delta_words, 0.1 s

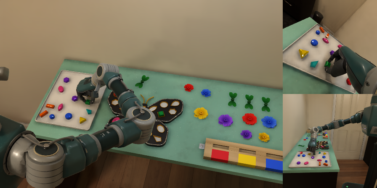R -282 1167 970, -3 100 2, -96 -3 27, 7, tips 15 30 125, 16 61 125, 6 44 70, -10 40 63, -21 39 57. Base. Camera 1967, -3 76 65, 100 4 0

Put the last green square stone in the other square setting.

R down 1 tipaway 0 close 7t501513496i502489496m500500498r500500497l500500498 B500500500
